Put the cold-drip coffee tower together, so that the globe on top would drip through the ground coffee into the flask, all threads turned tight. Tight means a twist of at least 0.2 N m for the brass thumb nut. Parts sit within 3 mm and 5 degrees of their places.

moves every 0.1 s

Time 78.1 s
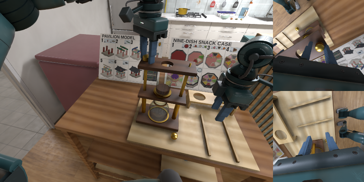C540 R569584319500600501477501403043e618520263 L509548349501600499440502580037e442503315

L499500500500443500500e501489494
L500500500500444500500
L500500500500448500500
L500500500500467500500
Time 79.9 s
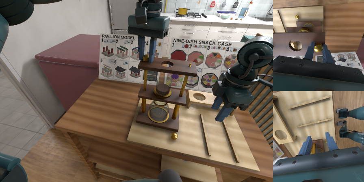C540 R569584319500600501477501403043e618520263 L508548349501600499418501557025e442501314

L501500499500552500500
L501500499500553500500
L501500499500553500500
L502500499500553500500e500505502
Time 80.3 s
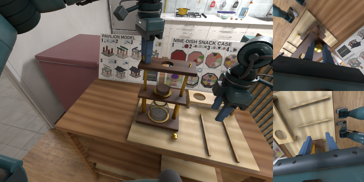C540 R569584319500600501477501403043e618520263 L508548349500600499472501596025e442505316

L502500499500553499500
L502500499500553499500
L502500498500552500500
L502499498500552500500
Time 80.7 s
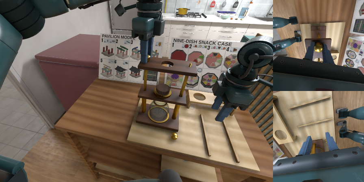C540 R569584319500600501477501403043e619520263 L508548349500600499556501583025e442508317

L502499498500553499500
L502499498500552499500
L502499498500545500500e500503501
L501499499500535500500
